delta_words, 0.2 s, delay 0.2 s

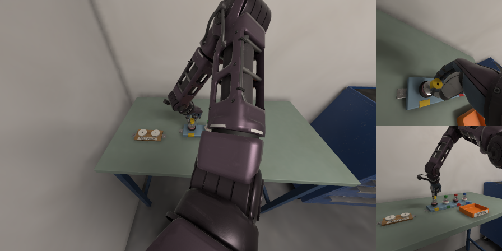R 18 434 454, 0 100 0, 64 0 77, 19, tips 14 22 104, 20 54 106, 5 54 105, -8 35 48, -18 33 44. Base. Head -61 46. Camera 1371, 0 72 69, 100 0 0

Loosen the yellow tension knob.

R right 0 ccw 51 close 15t499519494i499491497m500493497r500501499l500501499 B500500500
